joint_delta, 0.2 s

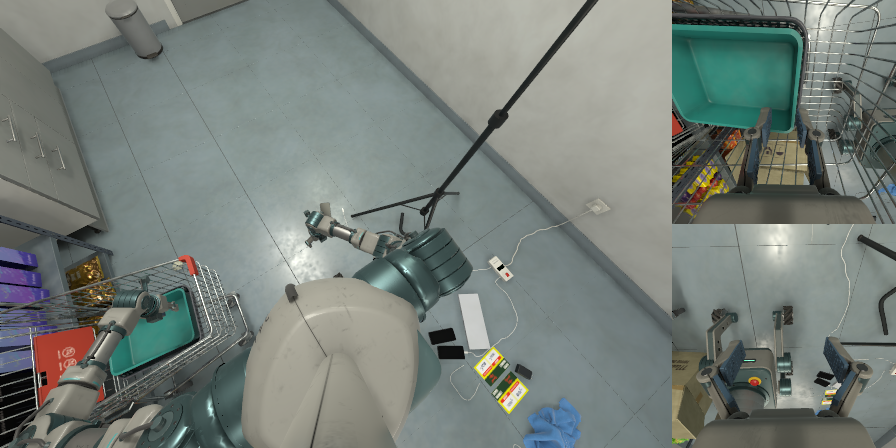R joints 13 13 -34 67 18 -71 26, 381 -174 560, 0 -1 -100, 0 -100 1, 96. L joints 44 62 -77 89 59 -64 24, 413 440 724, 2 13 -99, -16 -98 -13, 32. Torso joints 411. Base. Head -34 69. Camera 42 -29 1688, 30 -21 -93, -56 -83 0

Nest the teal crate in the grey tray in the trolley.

R499501500504500498501500 L549549501575535444505500 T499 B500500500
